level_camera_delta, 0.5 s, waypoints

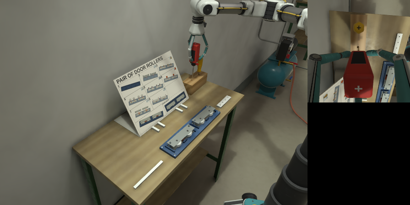R 226 586 1213, 1 100 -1, 39 -1 -92, 43, tips 0 -29 199, 26 13 199, -24 12 199. Base. Camera 801, -1 60 80, 100 1 0

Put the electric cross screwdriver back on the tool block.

R497511500500500500485t501517496i482483493m514491495 B500500500
